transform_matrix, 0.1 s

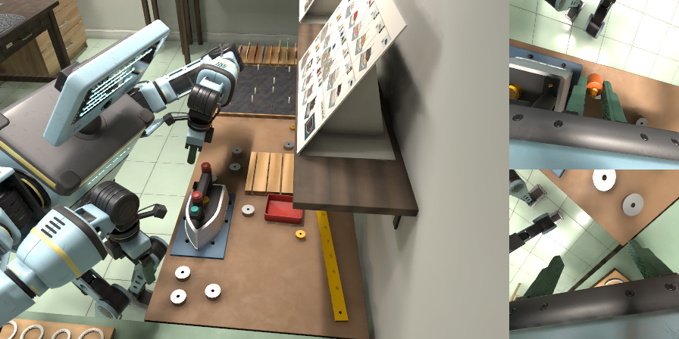R 405 -200 109, -1 0 -100, 95 -30 -1, 97. L 337 178 139, -28 -4 -96, -36 93 7, 22. Base. Camera 882 -586 862, -31 70 -65, 92 40 -1
right matrix: 0.297 0.955 -0.010 0.405 0.955 -0.297 0.000 -0.200 -0.003 -0.010 -1.000 0.109; gripper: 0.097
left matrix: -0.893 -0.357 -0.276 0.337 -0.361 0.932 -0.038 0.178 0.271 0.065 -0.960 0.139; gripper: 0.022
base: 0.000 0.000 0.000

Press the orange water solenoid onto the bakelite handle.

right matrix: 0.297 0.955 -0.010 0.405 0.955 -0.297 0.001 -0.200 -0.002 -0.010 -1.000 0.109
left matrix: -0.962 -0.220 -0.160 0.366 -0.218 0.976 -0.027 0.135 0.162 0.009 -0.987 0.146; gripper: 0.000
